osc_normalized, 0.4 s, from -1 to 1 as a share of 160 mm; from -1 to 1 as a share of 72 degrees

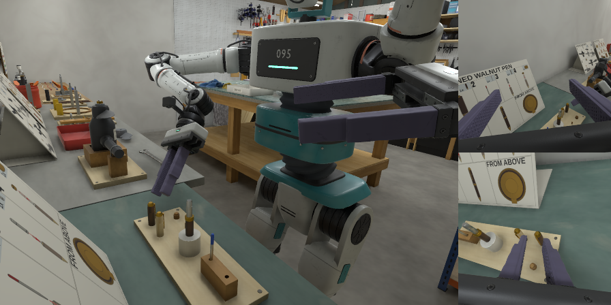R 464 -46 88, 62 38 -69, 15 -92 -36, 30. L 420 301 329, 67 -72 -18, -71 -69 14, 128. Base. Camera 702 522 385, -57 -76 -32, -80 59 4

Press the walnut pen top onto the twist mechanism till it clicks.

[0.022, -0.031, -0.076, -0.195, -0.195, 0.207, 0.54, 0.000, 0.000, 0.000, 0.000, 0.000, 0.000, -1.00, 0.000, 0.000, 0.000]
